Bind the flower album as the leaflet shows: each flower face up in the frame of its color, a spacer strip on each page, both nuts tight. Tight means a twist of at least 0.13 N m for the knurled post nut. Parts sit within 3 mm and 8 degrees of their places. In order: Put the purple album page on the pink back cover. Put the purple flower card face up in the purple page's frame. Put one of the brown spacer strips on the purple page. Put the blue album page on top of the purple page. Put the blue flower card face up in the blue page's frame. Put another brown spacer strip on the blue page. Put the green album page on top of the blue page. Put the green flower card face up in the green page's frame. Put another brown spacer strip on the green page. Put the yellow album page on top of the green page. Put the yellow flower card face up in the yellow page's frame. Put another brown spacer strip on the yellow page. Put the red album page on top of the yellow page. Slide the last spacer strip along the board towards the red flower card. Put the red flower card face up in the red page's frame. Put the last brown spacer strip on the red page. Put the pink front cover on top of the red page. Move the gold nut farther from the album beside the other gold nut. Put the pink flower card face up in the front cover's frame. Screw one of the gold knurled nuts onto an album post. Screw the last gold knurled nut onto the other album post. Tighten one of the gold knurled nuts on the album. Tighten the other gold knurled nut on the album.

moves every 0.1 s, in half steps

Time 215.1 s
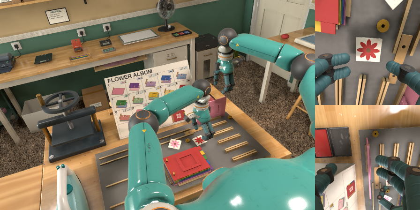C536 R559644469500600500535500406061t500444647i512521646m488522646e612598418 L528678432501600498457502590053t500537635i512467633m488467633e475613380

Rt500516499 Lt500499502i500502500m500501500
Rt500515500 Lt500501502i500499500m500499500
Rt500512500 Lt500499500i500499500m500499500
Rt500512500 Lt500499497i500499500
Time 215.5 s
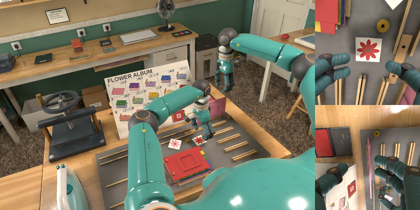C536 R559644469500600500535500406043t500459646i512519647m488519647e612598418 L528678432501600499457502590052t500536635i512467633m488467633e475613380

Rt500512500 Lt500499497
Rt500512500 L500504500
Rt500510500i500499500m500499500 L502514501
Rt500509497i500492498m500492498 L502526501
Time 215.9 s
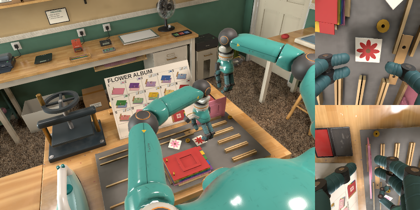C536 R559644469500600500535500406027t500475646i512519647m488519647e612598418 L528679432501600499457502590051t500535632i512466633m488466633e476614380

Rt500503500i500501500m500500499 L502538501
Rt500505499i500498499m500498499 L500538500
Rt500501501i500504501m500504501 L500532500
L500522500
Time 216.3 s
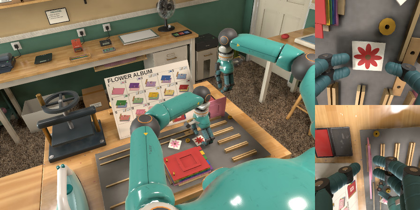C536 R559644469500600500535500406019t500480645i512517646m488516646e612598418 L528686432501600498457502590051t500535632i512466633m488466633e476618380

L500514500
L500506500
hold
hold
hold
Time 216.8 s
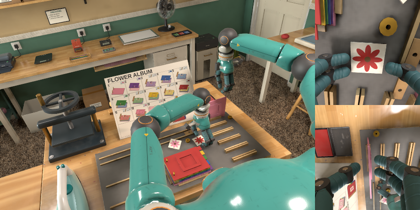C536 R559644469500600500535500406022t500480645i512519647m488519647e612598418 L528688432501600499457501590051t500534631i512466633m488466633e476619380

Lt500497499i500503498m500504498
Lt500496498i500505498m500505498
Lm500505498
L501502498t500497499i500504499m500504499
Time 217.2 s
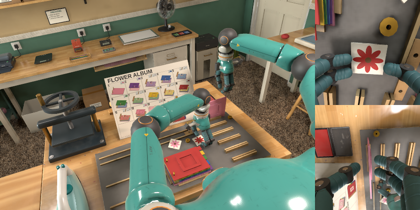C536 R559644469500600500535500406022t500480645i512519647m488519647e612598418 L528688432501600499457501590044t500532629i512470631m488470631e476619380

Lt500502502i500505500m500501500
Lt500501501i500501499m500501499
L500502500t500498500i500501499m500502499
Lt500497500
Lt500497499i500501500m500502500
hold
Li500502500m500503500
Lt500496498i500503500m500504499
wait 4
